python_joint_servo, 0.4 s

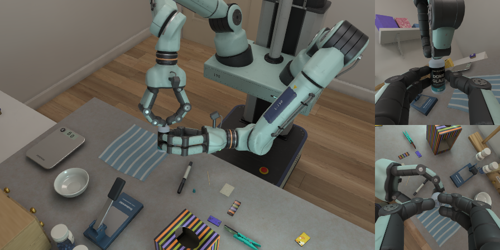R joints 6 47 46 73 -78 76 61, 751 -45 197, 36 17 -92, 76 -62 18, 5, tips 0 -16 160, 15 9 160, -15 14 161. L joints 2 52 4 102 -37 -73 94, 763 -30 153, 62 -78 9, -69 -60 -40, 29, tips 0 27 177, 15 -25 177, -15 -25 178. Torso joints 359. Camera 1286 394 843, -60 -40 -69, -56 83 0
right.servo_j([0.099, 0.819, 0.811, 1.276, -1.355, 1.330, 1.061])
right.gripper.move(0.005)
right.move_thumb(0.000, -0.016, 0.160)
right.move_index(0.015, 0.009, 0.160)
right.move_middle(-0.015, 0.014, 0.161)
left.servo_j([0.034, 0.915, 0.069, 1.781, -0.653, -1.275, 1.641])
left.gripper.move(0.029)
left.move_thumb(0.000, 0.027, 0.177)
left.move_index(0.015, -0.025, 0.177)
left.move_middle(-0.015, -0.025, 0.178)
torso.move(0.359)

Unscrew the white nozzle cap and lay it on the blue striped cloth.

right.servo_j([0.110, 0.821, 0.835, 1.280, -1.378, 1.347, 0.666])
right.gripper.move(0.000)
right.move_thumb(0.000, 0.000, 0.149)
right.move_index(0.015, 0.004, 0.158)
right.move_middle(-0.015, -0.003, 0.150)
left.servo_j([0.032, 0.912, 0.071, 1.782, -0.652, -1.276, 1.641])
left.gripper.move(0.014)
left.move_thumb(0.000, 0.003, 0.167)
left.move_index(0.015, -0.009, 0.171)
left.move_middle(-0.015, -0.008, 0.171)
